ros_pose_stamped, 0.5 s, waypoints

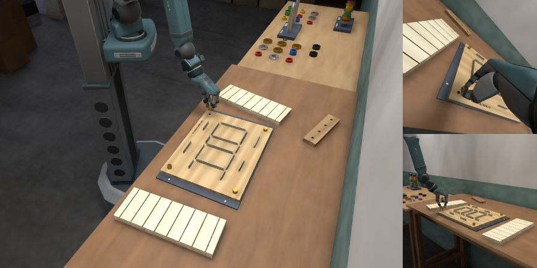R 391 -286 60, 1 -1 -100, 73 -68 1, 3, tips 16 33 124, 16 58 126, 6 45 63. Base. Camera 336 -1250 769, 2 75 -66, 100 -2 0
pose: {position: {x: 0.3914, y: -0.2864, z: 0.0604}, orientation: {x: 0.916, y: 0.400, z: 0.002, w: 0.004}}
gripper: {position: 0.0033}
thumb: {thumb_x: 0.0161, thumb_y: 0.0333, thumb_z: 0.1238}
index: {index_x: 0.0157, index_y: 0.0582, index_z: 0.1256}
middle: {middle_x: 0.0064, middle_y: 0.0451, middle_z: 0.0626}
base: {forward: 0.0000, left: 0.0000, turn_left: 0.000}

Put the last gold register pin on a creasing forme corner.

pose: {position: {x: 0.3901, y: -0.2853, z: 0.0485}, orientation: {x: 0.917, y: 0.400, z: -0.001, w: 0.002}}
gripper: {position: 0.0000}
thumb: {thumb_x: 0.0174, thumb_y: 0.0503, thumb_z: 0.1178}
index: {index_x: 0.0187, index_y: 0.0408, index_z: 0.1191}
middle: {middle_x: 0.0063, middle_y: 0.0451, middle_z: 0.0625}
base: {forward: 0.0001, left: 0.0000, turn_left: 0.000}
